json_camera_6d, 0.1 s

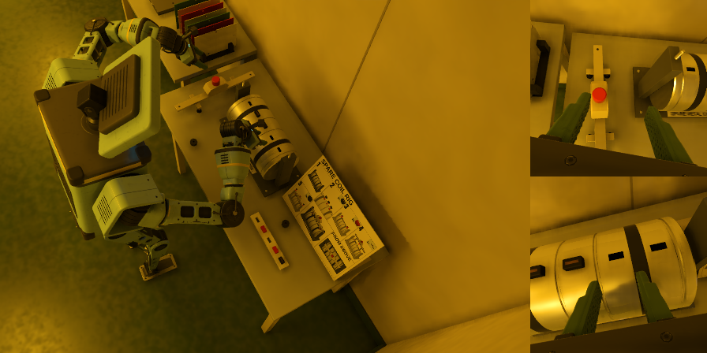R -17 -156 1839, 49 7 87, 49 80 -34, 42. L -259 -480 1871, 53 17 83, 31 87 -38, 65. Base. Camera 1826, 9 -43 -90
{"right": {"position": [-0.017, -0.156, 1.839], "rotation": [0.721, -0.592, -0.360, 0.487, 0.803, -0.344], "gripper": 0.042}, "left": {"position": [-0.259, -0.480, 1.871], "rotation": [0.787, -0.462, -0.409, 0.313, 0.870, -0.381], "gripper": 0.065}, "base": [0.000, 0.000, 0.000]}

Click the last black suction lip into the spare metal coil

{"right": {"position": [-0.012, -0.107, 1.822], "rotation": [0.723, -0.592, -0.356, 0.486, 0.802, -0.346], "gripper": 0.042}, "left": {"position": [-0.259, -0.480, 1.871], "rotation": [0.787, -0.463, -0.409, 0.314, 0.870, -0.380], "gripper": 0.065}, "base": [0.000, 0.000, 0.000]}
